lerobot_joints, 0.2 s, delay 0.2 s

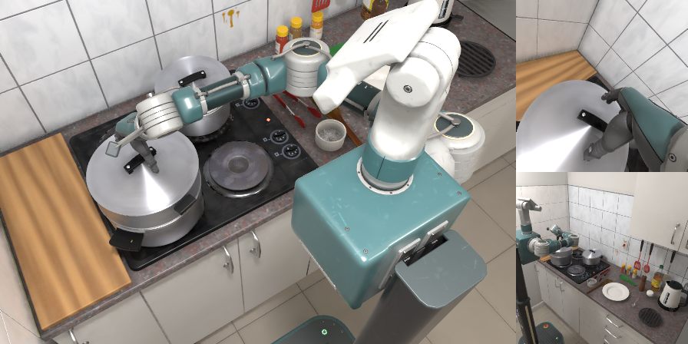R joints 81 -6 -87 84 45 -82 77, 517 255 229, 0 3 -100, 97 26 1, 96, tips 15 -12 123, 24 106 124, 6 107 126, -10 40 66, -21 39 59. Torso joints 883. Base. Camera -181 358 1084, 49 -30 -82, -53 -85 -1
{"j1.pos": 81.5, "j2.pos": -5.7, "j3.pos": -86.7, "j4.pos": 84.3, "j5.pos": 45.0, "j6.pos": -82.2, "j7.pos": 76.6, "grip.pos": 100, "thumb_x.pos": 15.2, "thumb_y.pos": -12.0, "thumb_z.pos": 122.9, "index_x.pos": 24.0, "index_y.pos": 105.9, "index_z.pos": 124.1, "middle_x.pos": 6.2, "middle_y.pos": 106.6, "middle_z.pos": 125.6, "ring_x.pos": -9.8, "ring_y.pos": 40.0, "ring_z.pos": 65.8, "little_x.pos": -21.5, "little_y.pos": 38.9, "little_z.pos": 59.3, "t1.pos": 883.5, "forward.pos": 0.0, "left.pos": 0.0, "turn_left.pos": 0.0}

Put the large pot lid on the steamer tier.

{"j1.pos": 89.3, "j2.pos": 0.1, "j3.pos": -85.4, "j4.pos": 93.3, "j5.pos": 52.8, "j6.pos": -85.1, "j7.pos": 77.8, "grip.pos": 100, "thumb_x.pos": 15.3, "thumb_y.pos": -12.7, "thumb_z.pos": 122.8, "index_x.pos": 23.9, "index_y.pos": 106.0, "index_z.pos": 124.1, "middle_x.pos": 6.2, "middle_y.pos": 106.8, "middle_z.pos": 125.5, "ring_x.pos": -9.9, "ring_y.pos": 39.9, "ring_z.pos": 65.7, "little_x.pos": -21.3, "little_y.pos": 38.8, "little_z.pos": 59.3, "t1.pos": 882.4, "forward.pos": 0.0, "left.pos": -0.2, "turn_left.pos": 0.0}
